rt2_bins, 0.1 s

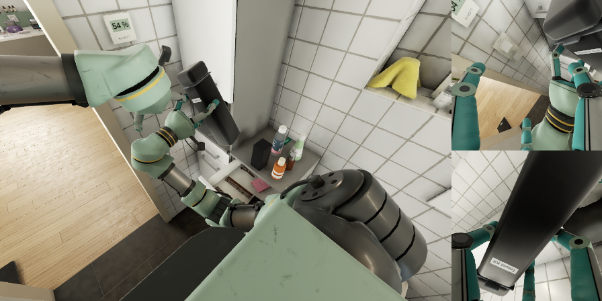R 503 -353 339, 17 -97 16, 90 9 -44, 71, tips 0 -56 146, 28 24 145, -29 24 145. L 526 -203 406, 74 -30 -60, -47 -87 -14, 142, tips 0 82 147, 71 -41 147, -71 -41 147. Camera 85 -56 663, 49 -47 -73, -68 -73 0

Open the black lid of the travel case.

0 128 128 128 128 128 128 153 128 128 128 128 128 128 128 128 128 128 128 128 128 128 128 0 128 128 128 128 128 128 128 128 128
